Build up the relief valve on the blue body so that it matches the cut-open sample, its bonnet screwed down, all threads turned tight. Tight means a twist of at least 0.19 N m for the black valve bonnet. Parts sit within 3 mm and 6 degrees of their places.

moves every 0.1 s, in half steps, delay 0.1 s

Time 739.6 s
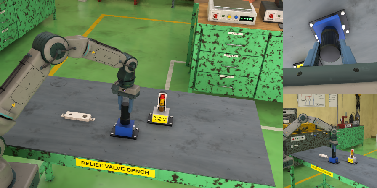C530 R495704562500600500413500550038e432610512

R503498502500610500500
R503498502500610500500
R503498502500612500500
R503498502500612500500
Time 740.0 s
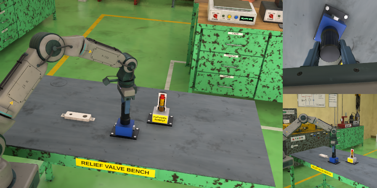C530 R495704563500600500477500597038e428612516

R503498502500610500500
R502498501500610500500
R502498501500610500500
R502498501498610499500
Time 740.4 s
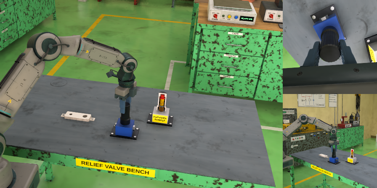C530 R495704563500600500556500583038e424614521

R502498501498610499500e479520530
R502498501500608500500
R502498501500596500500
R502498501500578500500
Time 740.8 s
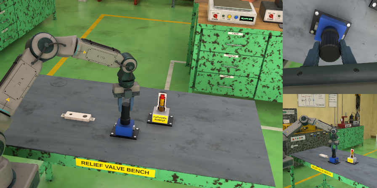C530 R495704563500600500599500517038e420617527

R500498500500546500500
hold
R500498500500502500500
hold
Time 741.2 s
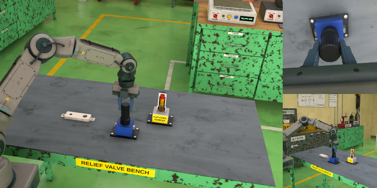C530 R495704563500600500598500480038e419619529

R500498500500500500510
hold
R500498500
hold
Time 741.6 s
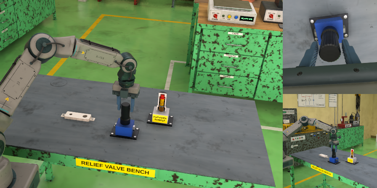C530 R495704563500600500598500479048e419619529

R500500500500494500500
R500502500500470500500
R500500500500440500500
R501500498500412500500
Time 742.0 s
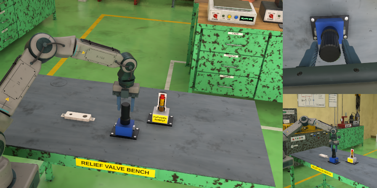C530 R495704563500600500600500502048e420618527

R501498498500396500500
R498500499500390500500
R500500500500390500500
R500500500500390500500
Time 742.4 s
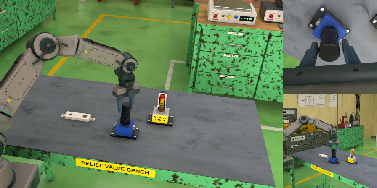C530 R495704563500600500576500565048e422615524

R500500500500390500500
R500500500500390500500
R501500498500390500500
R501500498500390500500
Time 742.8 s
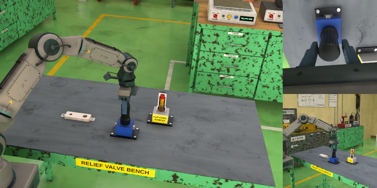C530 R495704563500600500494500600048e428612517

R498498499500390500500
R498498499500390500500
R500500500500390500500
R500500500500390500500
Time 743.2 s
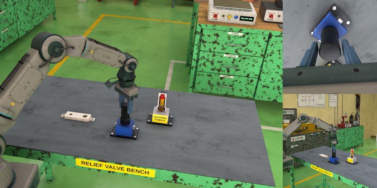C530 R495704563500600500430500572048e431611514

R500500500500388500500
R500500500500388500500
R500500500500390500500
R500500500500390500500
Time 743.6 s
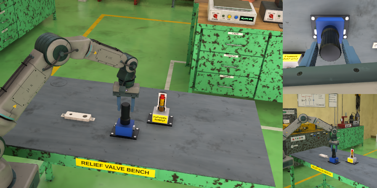C530 R495704563500600500400500497048e435610509

R500500500500390500500e515500486
R500500500500390500500
R500500500500390500500
R501500498500390500500
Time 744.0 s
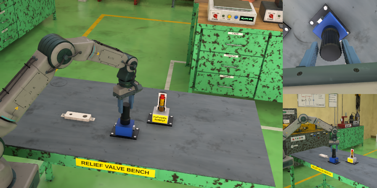C530 R495704563500600500442500419048e440610504

R501500498500392500500
R500500500500404500500
R498500499500422500500
R500500500500454500500
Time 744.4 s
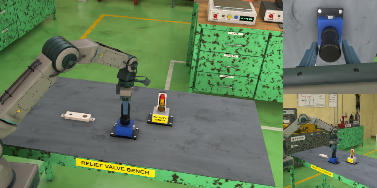C530 R495704563500600500502500400048e443611501

hold
R499500502
R497500500500500500460
R500500500500500500460
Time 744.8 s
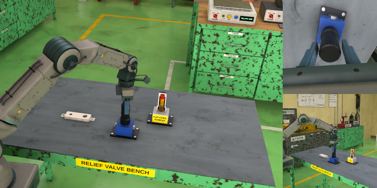C530 R495704563500600500516500401038e444611500

R500500500500500500490
R500500500500502500490
R500500500500506500490
R500500500500532500500
R500500500500562500500
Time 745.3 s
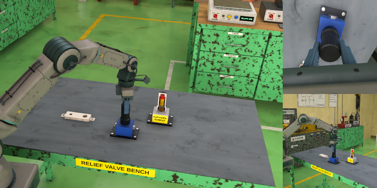C530 R495704563500600500511500401038e444611500

R500500500500586500500
R500500500500602500500
R500500500500610500500
R500500500500610500500
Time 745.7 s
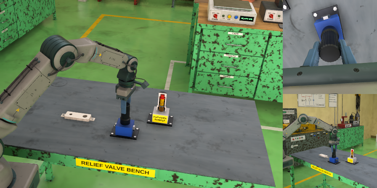C530 R495704563500600500456500410038e441611503

R500500503498610499500
R500500503498610499500
R500500503500612500500
R500500503500612500500
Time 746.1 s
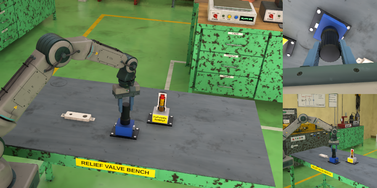C530 R495704562500600500402500480038e435610509

R502500501500610500500
R503500502500610500500
R503500502500610500500
R503500502500610500500
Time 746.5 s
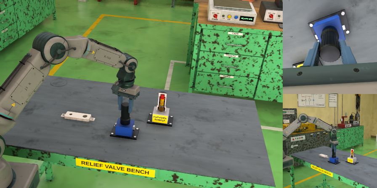C530 R495704562500600500419500558038e431611513

R503500502500610500500
R503498502500612500500
R503498502500612500500
R503498502500610500500
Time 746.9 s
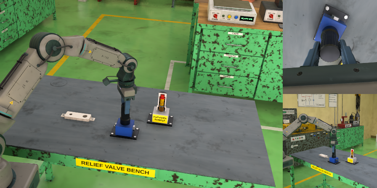C530 R495705563500600500477500597038e428612517

R503498502500610500500
R503498502500610500500
R502498501498610499500
R502498501498610499500
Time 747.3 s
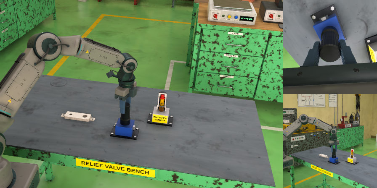C530 R495705563499600500556500583038e424614522

R503498500500612500500
R503498500500608500500
R502498501500596500500
R502498501498580499500e485518521
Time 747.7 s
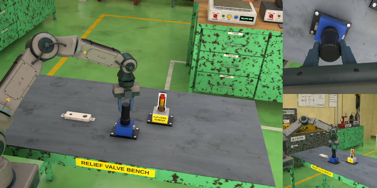C530 R495705563500600500599500517038e421617526

R502498501498548499500
R500498500500518500500
hold
hold
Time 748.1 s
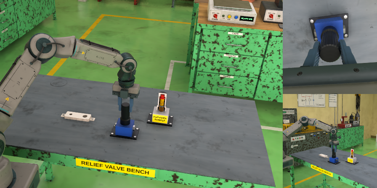C530 R495705563500600500598500480038e418619529

R500498500500500500518
hold
hold
hold
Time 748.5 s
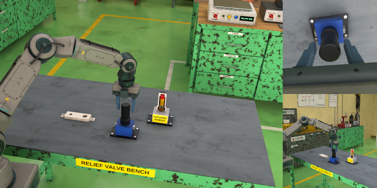C530 R495704563500600500598500480056e419619529

R500492500
R498474499
R500448497
R497424498503500500500
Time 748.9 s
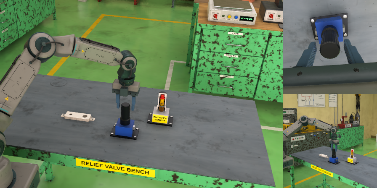C530 R495699563500600500598500480056e418617527

R493416495511500498500
R487422494525500496500
R484434489532502493500
R482446487532500493500
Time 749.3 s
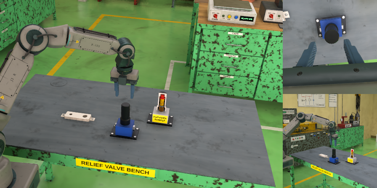C530 R494684562503599513598500480056e414608521

R484460491528500495500
R489470495522500496500
R493482495514500498500
R497492498
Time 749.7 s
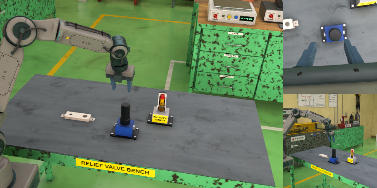C530 R491676560507595531598500479056e409597510

hold
hold
hold
R500500500
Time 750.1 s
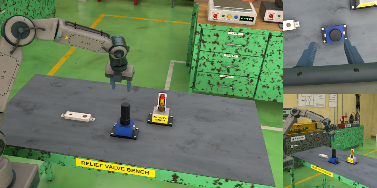C530 R490675560507595532598500480056e408596508

hold
R502500501
R502500501
hold
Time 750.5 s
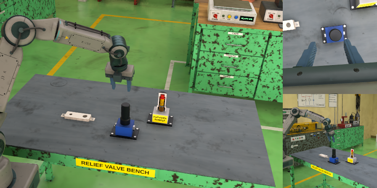C530 R491675560507595532598500480056e409596508

hold
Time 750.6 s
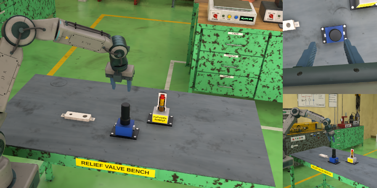C530 R491675560507595532598500480056e409596508

hold
hold
hold
hold
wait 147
done
